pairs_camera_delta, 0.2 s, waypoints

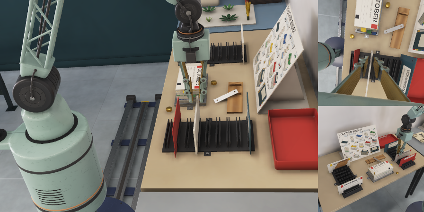R 134 -39 1474, 13 80 58, 98 -3 -18, 24. Camera 942, -13 -82 -56

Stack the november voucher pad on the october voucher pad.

position x=-1 y=+29 z=-13 rotation rx=-1.6 ry=+0.3 rz=+0.1
